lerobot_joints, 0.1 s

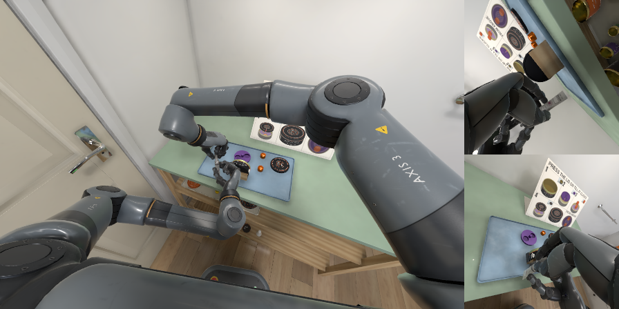R joints 103 9 -90 68 -103 99 -56, 496 126 961, -3 -1 -100, 68 -73 -1, 4, tips 17 36 123, 24 55 124, 6 57 123, -14 43 56. L joints 36 40 -89 112 -45 -99 18, 481 111 902, 66 75 -6, -75 66 7, 14, tips 17 -29 124, 25 -60 125, 6 -59 124, -13 -42 58. Torso joints 649. Base. Camera 127 11 1401, 65 9 -75, 14 -99 0
{"right_j1.pos": 102.9, "right_j2.pos": 9.1, "right_j3.pos": -89.5, "right_j4.pos": 68.0, "right_j5.pos": -102.8, "right_j6.pos": 98.7, "right_j7.pos": -56.3, "right_grip.pos": 4, "right_thumb_x.pos": 17.2, "right_thumb_y.pos": 35.9, "right_thumb_z.pos": 123.1, "right_index_x.pos": 24.2, "right_index_y.pos": 55.4, "right_index_z.pos": 124.2, "right_middle_x.pos": 5.6, "right_middle_y.pos": 57.5, "right_middle_z.pos": 123.5, "right_ring_x.pos": -13.6, "right_ring_y.pos": 43.0, "right_ring_z.pos": 56.0, "left_j1.pos": 35.7, "left_j2.pos": 40.2, "left_j3.pos": -89.3, "left_j4.pos": 112.1, "left_j5.pos": -45.4, "left_j6.pos": -98.5, "left_j7.pos": 17.7, "left_grip.pos": 15, "left_thumb_x.pos": 17.1, "left_thumb_y.pos": -29.1, "left_thumb_z.pos": 123.8, "left_index_x.pos": 24.7, "left_index_y.pos": -60.4, "left_index_z.pos": 125.2, "left_middle_x.pos": 5.6, "left_middle_y.pos": -59.4, "left_middle_z.pos": 124.0, "left_ring_x.pos": -13.5, "left_ring_y.pos": -42.0, "left_ring_z.pos": 57.8, "t1.pos": 649.3, "forward.pos": 0.0, "left.pos": 0.0, "turn_left.pos": 0.0}

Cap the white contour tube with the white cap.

{"right_j1.pos": 103.0, "right_j2.pos": 9.2, "right_j3.pos": -89.5, "right_j4.pos": 68.3, "right_j5.pos": -102.7, "right_j6.pos": 98.9, "right_j7.pos": -56.2, "right_grip.pos": 0, "right_thumb_x.pos": 17.4, "right_thumb_y.pos": 44.8, "right_thumb_z.pos": 120.3, "right_index_x.pos": 24.2, "right_index_y.pos": 52.8, "right_index_z.pos": 123.4, "right_middle_x.pos": 5.6, "right_middle_y.pos": 51.3, "right_middle_z.pos": 120.9, "right_ring_x.pos": -13.4, "right_ring_y.pos": 42.5, "right_ring_z.pos": 56.4, "left_j1.pos": 35.7, "left_j2.pos": 40.2, "left_j3.pos": -89.3, "left_j4.pos": 112.2, "left_j5.pos": -45.4, "left_j6.pos": -98.6, "left_j7.pos": 17.6, "left_grip.pos": 1, "left_thumb_x.pos": 18.1, "left_thumb_y.pos": -37.3, "left_thumb_z.pos": 121.8, "left_index_x.pos": 24.7, "left_index_y.pos": -55.4, "left_index_z.pos": 123.7, "left_middle_x.pos": 5.6, "left_middle_y.pos": -56.2, "left_middle_z.pos": 122.5, "left_ring_x.pos": -13.6, "left_ring_y.pos": -42.0, "left_ring_z.pos": 57.8, "t1.pos": 649.3, "forward.pos": 0.0, "left.pos": 0.0, "turn_left.pos": 0.0}
